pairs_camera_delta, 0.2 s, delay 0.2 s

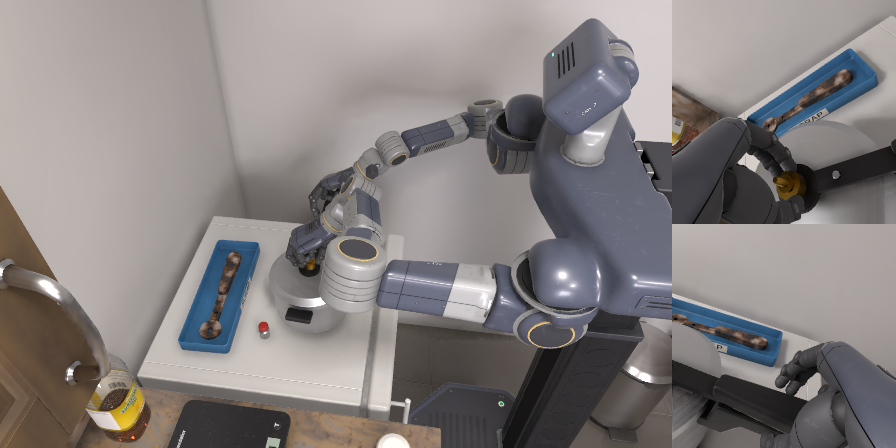R -21 -25 1327, -23 89 40, -96 -28 9, 44, tips 15 17 125, 23 76 125, 7 76 125, -10 40 66, -21 39 60. L -61 84 1193, 2 73 68, 100 -2 -1, 22, tips 16 -28 124, 24 -65 125, 6 -65 125, -9 -40 58, -21 -39 53. Base. Camera 1894, -2 -73 -68

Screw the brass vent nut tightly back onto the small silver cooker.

R: position x=+0 y=+0 z=+0 thumb thumb_x=+0 thumb_y=+0 thumb_z=+0 index index_x=+0 index_y=+0 index_z=+1 middle middle_x=+0 middle_y=+0 middle_z=+0 ring ring_x=+0 ring_y=+0 ring_z=+0 little little_x=+0 little_y=+0 little_z=+0 | L: position x=+0 y=+0 z=+0 rotation rx=+0.9 ry=+31.0 rz=+28.9 grip=-15 thumb thumb_x=+0 thumb_y=-15 thumb_z=-5 index index_x=-1 index_y=+6 index_z=-2 middle middle_x=+0 middle_y=+8 middle_z=-3 ring ring_x=-1 ring_y=-2 ring_z=-2 little little_x=+0 little_y=-1 little_z=-1 | base forward=+0 left=+0 turn_left=+0.0
